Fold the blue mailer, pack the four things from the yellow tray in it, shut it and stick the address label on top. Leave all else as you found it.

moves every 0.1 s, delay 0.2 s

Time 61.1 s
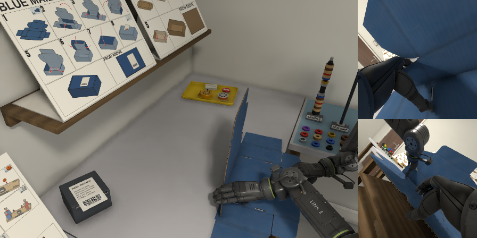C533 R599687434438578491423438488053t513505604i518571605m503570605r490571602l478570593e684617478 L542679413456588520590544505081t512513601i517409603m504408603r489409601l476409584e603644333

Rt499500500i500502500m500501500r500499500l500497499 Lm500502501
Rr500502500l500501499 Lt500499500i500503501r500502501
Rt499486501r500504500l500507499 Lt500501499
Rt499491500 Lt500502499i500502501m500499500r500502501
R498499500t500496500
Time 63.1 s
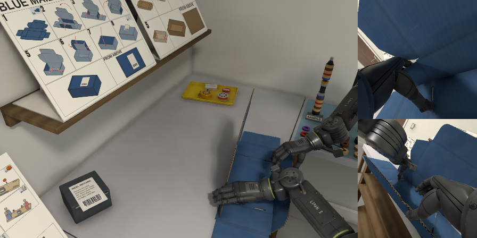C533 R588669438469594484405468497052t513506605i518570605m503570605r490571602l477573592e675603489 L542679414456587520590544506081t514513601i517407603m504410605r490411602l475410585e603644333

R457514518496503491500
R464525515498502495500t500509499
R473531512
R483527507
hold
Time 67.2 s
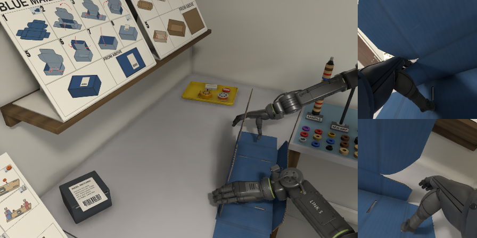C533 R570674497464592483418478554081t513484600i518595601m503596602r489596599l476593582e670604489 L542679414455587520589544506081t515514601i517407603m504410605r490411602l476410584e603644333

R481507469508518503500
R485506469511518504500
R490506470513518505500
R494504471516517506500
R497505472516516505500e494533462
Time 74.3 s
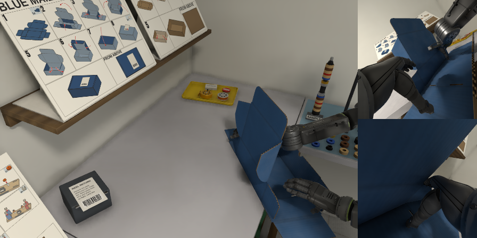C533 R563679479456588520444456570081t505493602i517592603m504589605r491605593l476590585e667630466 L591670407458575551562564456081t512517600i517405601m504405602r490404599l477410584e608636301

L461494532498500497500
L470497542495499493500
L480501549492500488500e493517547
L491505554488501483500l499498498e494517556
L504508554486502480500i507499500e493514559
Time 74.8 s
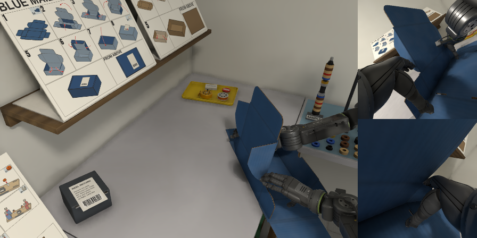C533 R563679479456588520444456570081t507494603i517593603m504589605r490604594l476590585e667630466 L575669415461578549565561455081t512517600i512406601m503404602r490404599l477410584e602640310

L514511548484502479500i508500500e493510558
L520514540483502479500i509500500l499497497e496507553
L523515533483503480500i510501501e499504547
R497509493 L524515528485503483500i510501501
L522513523486504488500i510502502l500498499
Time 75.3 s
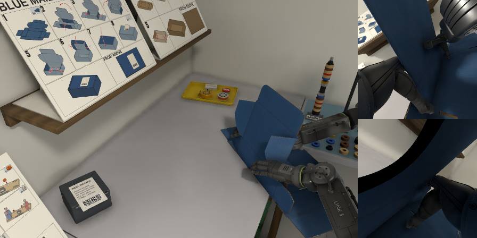C533 R564679481454587517443456569081t504494602i516592603m504590605r492608592l476590585e669629467 L578672431485592535579533448081t513517600i514404600m503404602r490404599l477410584e600644328

R499502502500500500500 L498501501500500500500i508502501m500500499r500499500
R498502501500502499500 L495500500500500503500l500498498
Rr498496502 Ll499498498
L497501499
Li499499500
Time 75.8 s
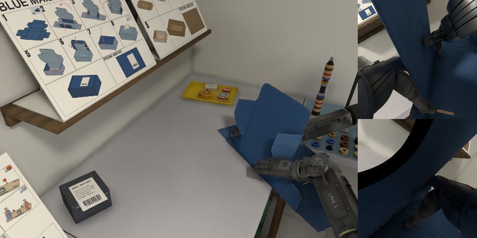C533 R564679482451586512439456566081t509491602i517591604m505590605r492607592l476590585e671628469 L580673434493593536582526449081t514518599i524406601m503404601r490403599l477408583e601644330

Rr498498501 Lt497499500i498499500
R500502498500505499500 L496501498498503501500i498499500
R500503497500508499500 L488501496499507501500t496499500i498500500
R499503496500512500500 L480500494499511501500i497500500
R498503495501514500500 L476500492499513501500t495499500i497500500
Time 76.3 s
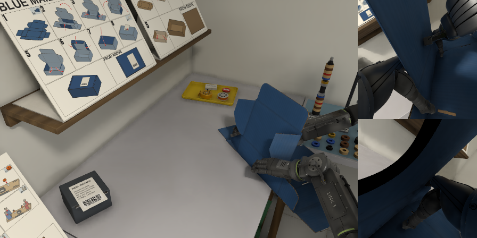C533 R564679482452587515441456568081t511489602i517590604m505589605r492607592l476590585e670629468 L579673433493594534581525447081t515517599i522404601m503404601r490403599l476406581e599644330

R498503495501514500500 L474500492499514501500t495499501i496500500
R498503495501514499500 L474500493499514500500
R499503495500514499500 L475501494499514500500e456487488
R499503495500515500500 L475501495499514500500
R499503494500515500500 L474501496499515501500
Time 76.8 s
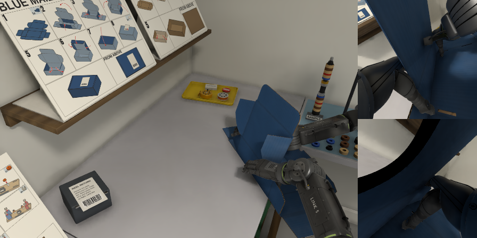C533 R563679482456587524454456577081t512488602i517590604m505589605r492607592l476590585e666633463 L569673431499594535570525433081t512519599i517404601m503404601r490403599l476406581e586641324

R499503494501515500500r498499501 L474500496499515501500t497496501
R499503494501514499500 L474500497499515500500
R498503494501514499500 L475500498500514500500i501500500
R498503494501514500500 L475500499500514500500
R498503494501514500500e483509475 L475500500500514500500t496497500
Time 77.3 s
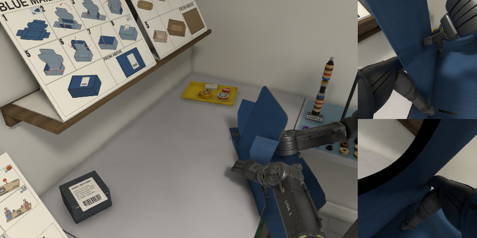C533 R563679481460587531468456584081t513488602i517591604m505589605r492607591l476590585e661636456 L560673430505594534558525422081t513518600i516404601m503404601r490403599l476406581e569634321

R498503494501514500500e483510470 L475500500499514501500
R499503493501514500500e483511466 L475500501499514501500
R499503493501514499500e482509468 L476500501499514501500t497499500i501500499
R499503493501514500500 L476500502499514500500
R499503493501514500500 L476500503500514500500t497500500
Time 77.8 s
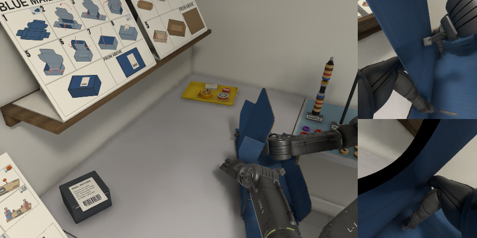C533 R562679479466586538484455588081t512488602i517591604m504589605r491607592l476590585e655640446 L551673430511594533543525413081t512515600i517404601m503404601r490403599l476406581e556624321

R498503493501514500500e479503472 L476500504500514500500i501500500
R498503493501514499500e478502469 L477499505500514500500t499498501i500498499r500503502l500502502
R498503493501514499500e477501466 L478499505499514500500t500493502i500501500m500501500r500504502l500503503
R499503494501511499500e481500473 L480499504499511501500t500488504i499504502m500503501
Lt499486504i500505502
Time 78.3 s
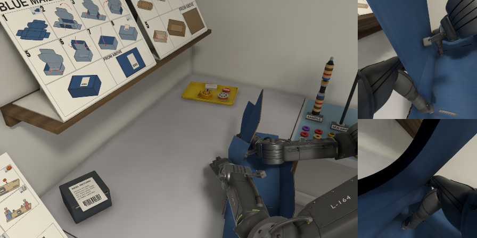C533 R562679478474586543500456590081t512488602i517591603m504589605r491607592l476590585e648641435 L542673431518594530526525407081t513516600i518404599m503404601r490405600l476407582e542610328

L493499501
R500503498 Lt499493502r500501501l500501501
Lt499498500i500499500
Lt498502499i500498499m500499500
Lt498505499i500497499
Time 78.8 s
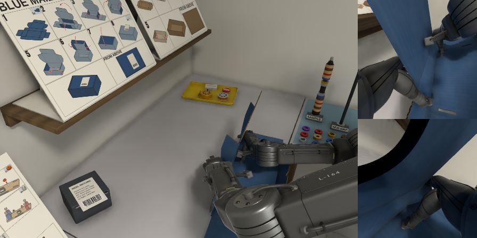C533 R562679477478586545507455589081t514488602i517591603m504589605r490607592l476590585e646641431 L537673431520594528520524405081t515505603i517408601m503407602r490407601l476410584e537603332

Li500498500r500501500l500501501
L502499499500498501500t499504499i500498500
L499499494501491501500
L496498489502483501500r500501501l500501501
R500503499501500500500 L492498483503476501500t499501500
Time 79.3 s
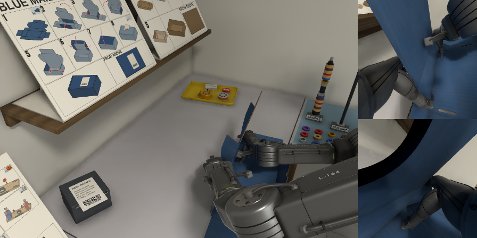C533 R562679476478586545507456589081t513488602i517591603m504589605r490607592l476590585e646641431 L537673431520594529521524405081t514511602i517405600m503406602r490409601l476411585e538604331

L489498480503471501500t499504499m500498500r500495497l500495496
L488499479503468501500t500505498i501500500m500498499l501496497
L489500479503468502500t500504498
L492500484503476502500l500497498
hold
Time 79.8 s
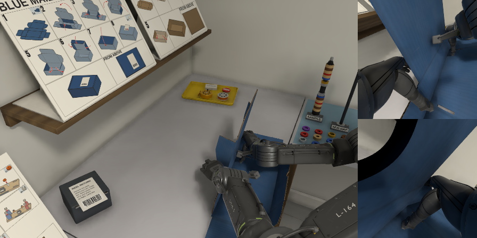C533 R562679476477586545507456589081t513488602i517591604m504589605r490607592l476590585e646641431 L534672425508593537552527419081t513516600i518405600m503404602r490404599l477409584e554622318

Ll499497498
L500501499500497501500
hold
hold
hold
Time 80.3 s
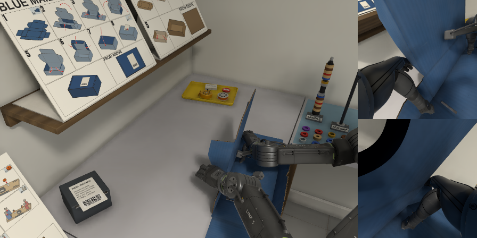C533 R562679476478587545507456589081t513488602i517591604m504589605r490607592l476590585e646641431 L532672423502592539562529427081t513517600i518405600m503404601r490404599l476406581e561627316

R501500500500500500500
Li500499500
hold
Rr499498501
hold
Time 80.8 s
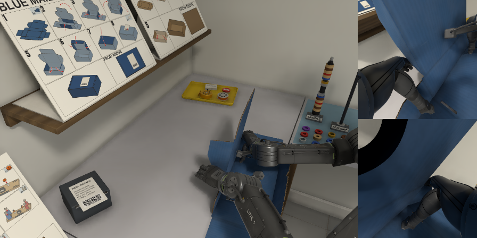C533 R562679476478587545507456589081t513487602i517590604m504589605r490606592l476590585e646641431 L532672423502592539562529427081t513517600i518403600m503404601r490404599l476406581e561627316

Li500501500
R500500500500499501500 L500499496501494500500
R500501500500498501500e501501497 L499500491502485500500
R500501501500497501500e502501496 L500500487504477501500
Re501501497 L502502486506472502500
L505504486507470504500
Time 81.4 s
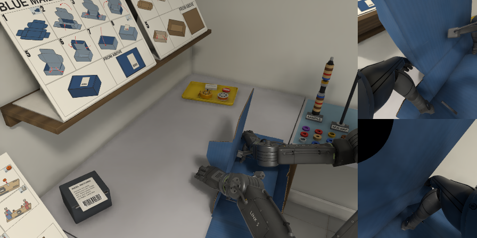C533 R562679477477586545507456589081t513487602i518590604m504589605r490606592l476590585e646641430 L532672421498591541570530435081t513517600i518404600m503404601r490404599l476406581e567631315

L507506487508470505500
L510510488508470507500
L513514489509471508500e581519526
L513517492507478508500e562512522
L510517495e535505514
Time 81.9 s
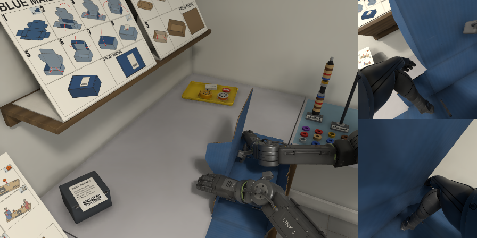C533 R562679477476586544506456589081t513487602i518590604m504589605r490605592l476590585e647642430 L533675417476586545586540470081t513517600i518404600m503404601r490404599l476406581e595642320

L506515498502494503500e512502507
L503514500e500500503
L501511500e496500501
Le497500501
hold
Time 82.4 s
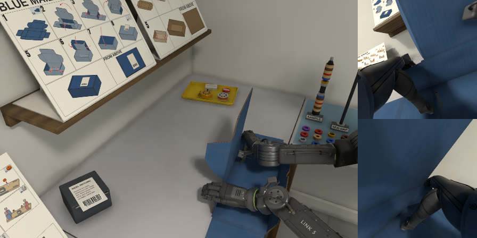C533 R562679477476586544506456589081t513487602i518590604m504589605r489605593l476590585e647641430 L535679415467583545588545482081t513516600i518404600m503404601r490404599l476406581e602643323

R499501500 Lt499503499
hold
Lt498504498
Lt498503499r500501501l500503502
L500508502t499499502i500504503m500504503r500505503l500506504
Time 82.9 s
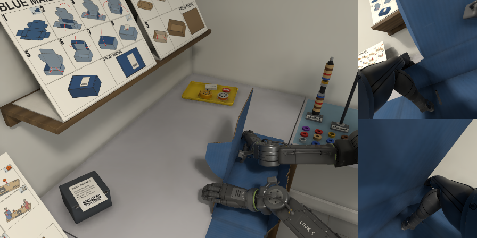C533 R562679477476586544506456589081t513487602i518590604m503589605r489605593l476590585e647641430 L536679415469584545588543481081t514514600i518404600m503404601r490404599l476406582e600643323

L502509501e503501502
R500499503 L503510501t499498501i500506503m500504502r500505502l500503502e501501501
R502497507 L503510501t499498501m500501500
R503495510i499500500m500503499r500498502 L502511501t499492502i500507502m500502500e501501501
R504494513t500496498i500509495m500507497r500492505l500504497 Lt500484503i500509503m500504501
R505496513499496500500i500510494m500508496r500492505 Lt500477503i500513503m500508502
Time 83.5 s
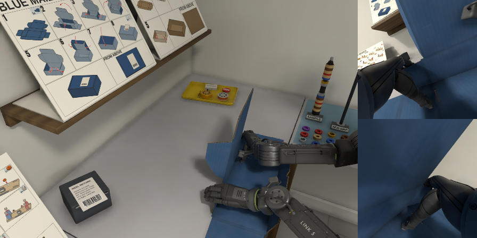C533 R563679477476586544505456589081t513487602i518589604m503589605r489605593l476590585e647642431 L537679415470584545588542480081t513508604i518411604m503408604r490410602l477412585e599643321

R504497511497489500500i500506497m500505498 Lt500481503r500507500l500505503
R504499509496483500500i501504497m500501499r500495503 Lt499488502i500507501m500505501r500510500l500507504
R504498508495479501500i501503497 Lt497501499i500501500m500502500
R505498507494478501500i501504496r500499501 Lt496508499i500498500m500499500
R505498507494478501500i500503498 Lt496510498i500497499
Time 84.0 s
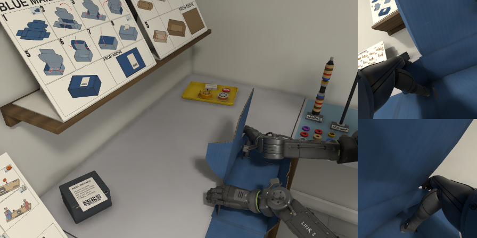C533 R564677481471588539495458591081t513483600i518595602m503596602r490596599l476594582e655642436 L537681415469583545588543481057t517489608i518423607m503417606r490418602l477417589e599643321

R504499507495478501500i500499499 Lt496510498i500498499r499501500l500501501
R503499507495478500500i500498501 Lt496511498i500498499
R503499507496478500500e526488534 Lr500501500l500499500
R503499507496478500500 Lt496517498i500493499m500496500r500490501l500493496
R503499508497478500500
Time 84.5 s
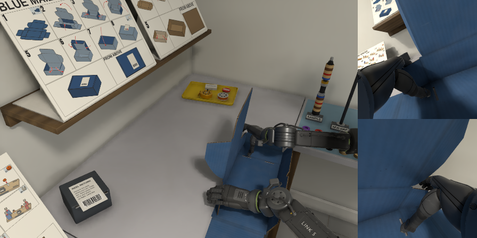C533 R566677483461590521466465587081t513483600i518596601m503595602r490596599l476594582e666641446 L537681415468583546588544481062t517492606i518419606m503415606r489421602l477419589e599643321

R503500508496478500500 Lr500492500
R501500501500484500500 L500506500t496510498i500506500m500504499r500510499l499501501
R499501493506493501500 Li500507501
R497502484511501501500
R496503479514505502500 Lt496517498i500494499m500495500r500490500l500496498
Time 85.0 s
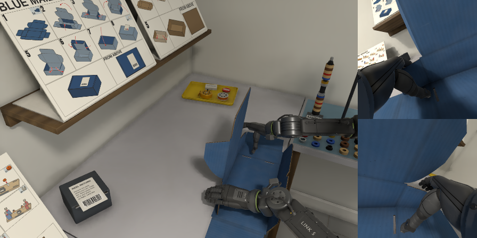C533 R566677485457590509446466577081t513483600i518595601m503595602r490596599l476594582e673636456 L537681415468583545588544481063t516492606i518418605m503415605r489420602l476417588e599643321

R497505482512506501500 Lt496508499i500502500m500502500r500503500l500499500
R498508488508504501500 Li500504500r500506500
R499511495 Ll500499500
R499513498
R500511500
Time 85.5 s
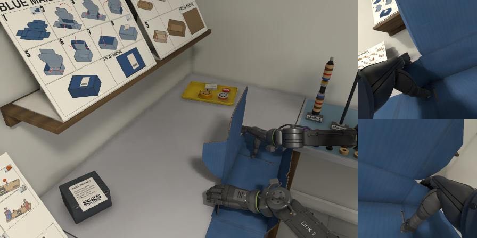C533 R565678479457587523450455574081t513483600i518595601m503595602r490596599l476594582e671640446 L537681415468583546588544482061t517492606i518419605m503417605r489423602l476416588e599643322

Ll500501500
hold
R499509501 Ll500501501
Ll500501501
Rl501499501
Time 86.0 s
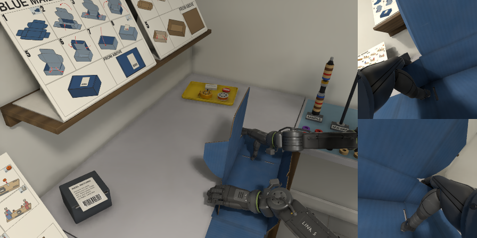C533 R566679479457587523450456575081t513485600i518595601m503595602r490596599l476594581e670640446 L537681415467583546587545482060t517492605i518420605m503418605r489425602l477417588e600643322

Rt499496499i500501499m500502499r500502499l501500500 Ll499500500
R498508502t499491496i500505497m500505497r500505496l501502498 L497501500r500499500l500499500
R497508504t500490495r500506496l500503497 L494494499t496509499m500501500r500497500l499500500
R497508504t498489494i500505497r500504497l500503497 L493491495498497498500t496510499i500499500r500495500l500501501
Rt497490493r500501499 L493490491496494496500t496508499r500495500
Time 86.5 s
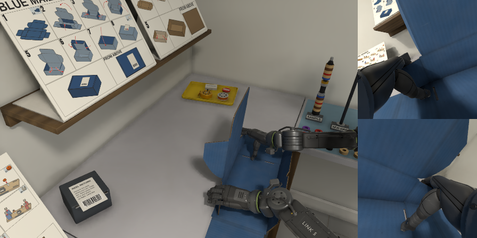C533 R565679479458588522450457575081t513484601i518598599m503599600r490599597l477595580e670640446 L537681415467583545587545482061t517493605i518420605m503418605r489424602l477417588e599643322

Rt498491494i500500499l499503497 L495490487494491493500
Rt499495496i500498501l499502498 L496491486493490491500
Rt500501500i500496502m500498500 L498493489494491492500
Rt500502501m500498501 L499496493
hold
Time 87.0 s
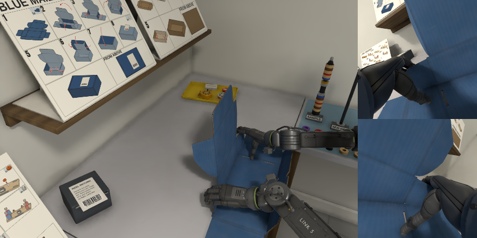C533 R564680480458588523450456575081t513480597i518599598m503600599r490601595l477597579e669640446 L534677410470588536592536488070t513502604i518419605m503419605r489419602l477420590e599643322

Rt500502501
Rt500502502i500497502m500498501r500498502l500499501
Rt500503501r500492506l500494505
Rt500503502i500497502m500498501l500499500
Rt500504502i500497502m500498501r500498501
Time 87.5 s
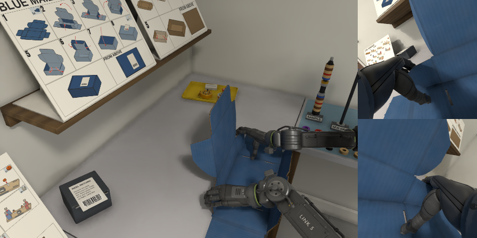C533 R565679480458588522449457575081t513481599i518596600m503598600r490600596l477596580e670640447 L535677409471589534593534490070t513502604i518419605m503419605r489419602l477420590e599643322

Rr500495502l500494504
Rt499504502 L498502501
Rt499503501r500498501l500494504
Rt499502501r500498501
Ri500499500m500501500
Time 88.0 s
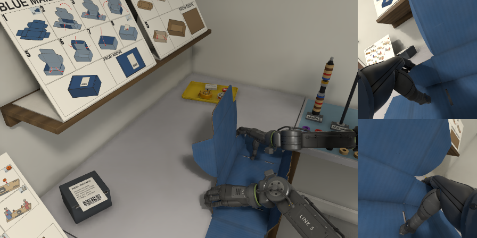C533 R565679480457587524450456574081t514480598i518595601m503595601r489597598l476593582e670640446 L535677409471589534593534490070t513502604i518419605m503419605r489419602l477420590e599643322

Rt499501500
hold
Rt499502501m500499501
L504500498
L517498491
L532497486500502499500e518497478
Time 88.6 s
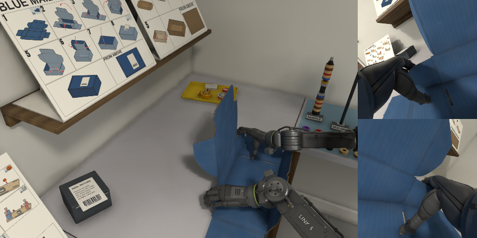C533 R565679480457587524450455574081t514480598i518594601m503596602r489597598l476593582e670640446 L534677410471589534593534490070t513502604i518419605m503419605r489419602l477420590e599643322

Rt499499499i500505497m500505497r500504497l500505496 L543494488499504495500e519496477
Rr500504497 L547493497499507492500e514497483
Rt499499499 L543493511498508490500e509499496
Rr500501499 L536494519498508490500i500502500
Rt500497498i500501499 L523496517499506493500
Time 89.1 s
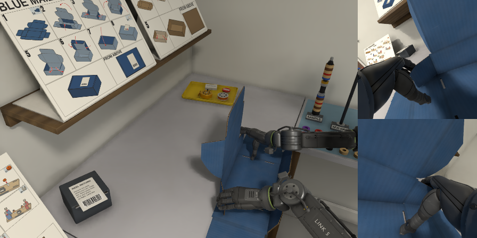C533 R565679480458588523450456574081t513481598i518598598m503599600r489600596l477597579e670640446 L548675406477591535594530486071t513502604i518418605m503419605r489419602l477420590e605642316

Rt500496498 L512498511
Li500502501
Rt500496498
Rt500495498
L500500500i500503500
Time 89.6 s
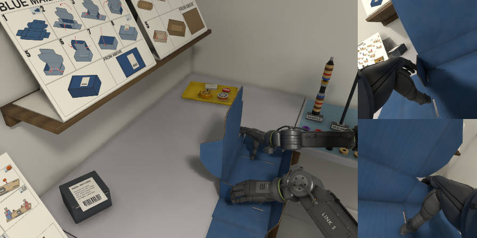C533 R565680480458588522449457575081t513481598i518600597m503600599r489601596l476598578e669640447 L555674411486593535595522480071t513502604i517418605m503419605r489419602l477420590e605642318

Rt500494497 L502500503500501499500
L506500514499503497500
L508500525498505495500e489504520
Rt500494496 L504500535498507495500i501501501e474504525
Rt500493496 L497500538499508497500e467502527
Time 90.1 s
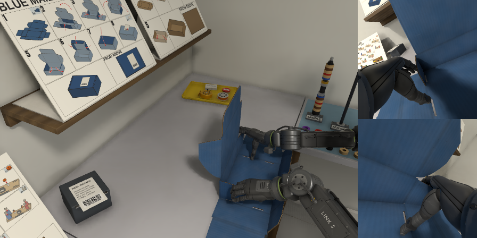C533 R564680480458588522450457575081t513480598i518600597m503600599r489601596l476598578e669640447 L557674414489593534595520477070t513502604i517420605m503419605r489419602l477420590e605643320

L488501534500509499500
Rt500493495 L484501527500508499500i501500500
Rt499492495 L487500517500506500500
Rt499492495 L495494506500505500500
Rt499493496 L507478492500509500500i501498499e496498487
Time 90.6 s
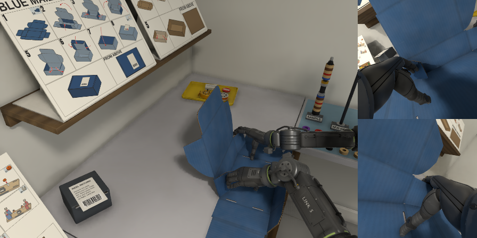C533 R564680480458588523450456575081t514476595i518600597m503600599r489602595l476598578e669640446 L553674426495594534593517467069t513502604i518422606m503419605r489419602l477420590e594643329

Rt497493496 L515466484501512500500e496497477
Rt497494496r500499501 L514469484i501497499e496497479
Rt496494496 L509481490
Rt497494495 Li500499500
Rt496494495 Li499500500
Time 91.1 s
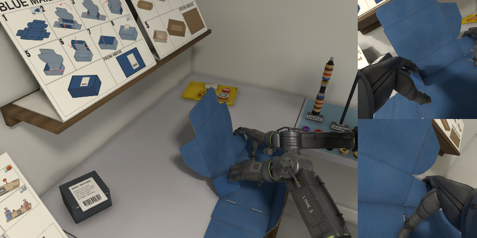C533 R564680480457588523450456575081t514471593i518600597m503600599r489602595l476598578e669640446 L557665423498594535589518458070t513502604i519419605m503419605r489419602l477420590e592642324

Rt497494495
Rt495495495r500499501
Rt496495495 Lm500501500
Rt494496495 Lm500501501
Rr501498500
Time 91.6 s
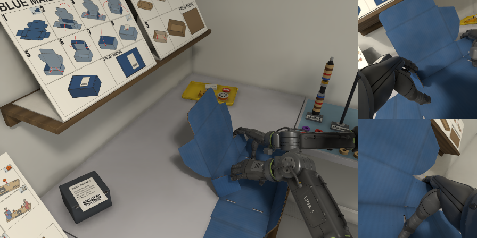C533 R564681480457587523450456575081t513469591i518600597m503600599r489601596l476598578e669640446 L557665423499594535589518457070t513502604i518419605m503419605r489419602l477420590e592642323

L501500499
Rt497497496
Rt498497496
Rt500497496
hold
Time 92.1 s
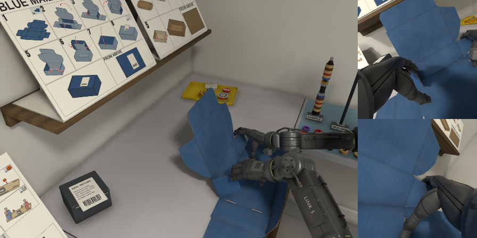C533 R564681480457587523451456575081t513469590i518600597m503600599r490600596l476598578e669640446 L557665422498594535589518457070t513502604i518419605m504419606r489419602l477420590e592642323

Rt499497497r499500500
R501502499
Rt495498497
hold
Rt497498497r500501500
hold
Lm499501499
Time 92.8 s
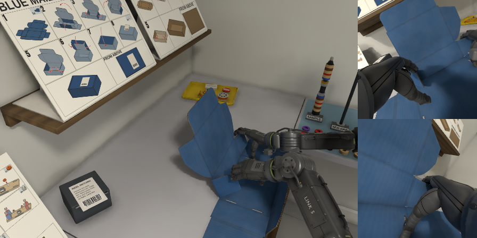C533 R564681480457587523450456575081t513468589i518600597m503600599r489601595l476598578e669640445 L557665422498594535589518457070t513502604i518419605m504419606r489419602l477420590e592642323

hold
Rt496497498
Rr500499500 Lm500501500
hold
Rt498498497 L504499500
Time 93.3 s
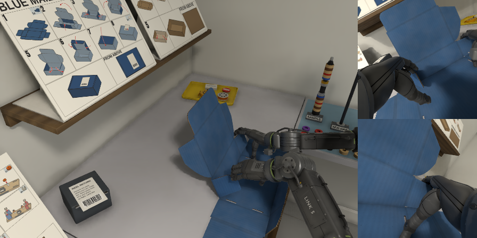C533 R564681480457587523450456575081t512468589i518600597m503600599r489601595l476598578e669640446 L557665422499594535589518457070t513502604i518419605m503420605r489419602l477420590e592642323

Rt497497497 L514496501
L522496504500502501500
L519503509502506507500m500500501
L511512515503510512500
L503520518505513516500m500499500
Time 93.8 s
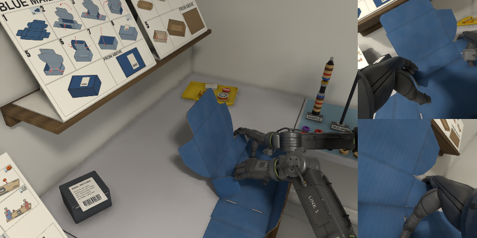C533 R564681480457587523450456575081t512468589i518600597m503600599r489601595l476598578e669640446 L562664424498593536588519456070t513502604i518419605m503420605r489419602l477420590e595643324

L499525518505513516500
Rt497498497 L496533513504510512500
Rt496497496 L496539508
Rt496497497 L496538504
L498530501
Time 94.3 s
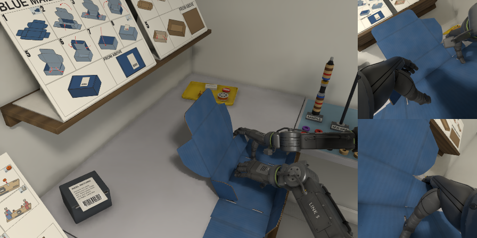C533 R564681480457587523450456575081t512468589i518600597m503600599r489601595l476598578e669640446 L561675430487590541575536445070t513502604i518419605m503419605r489419602l477420590e594643324

Rr500500501 L500518500e501500502
Rt497498497
hold
Rt499498497
Rt497498497 Lt500504500
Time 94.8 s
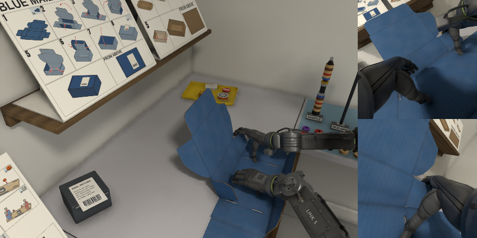C533 R565681480457587524451455575081t512468589i518600597m503600599r489602596l476598578e669640445 L561681430487590541575536445067t512499605i518419605m503419605r489419602l477420590e594642324

Rr501498501
R501500500 Lt501505500
R503494499t499497497
R505490498t498497498 Lt501506499
R507490495501501500500t500497498e508499501
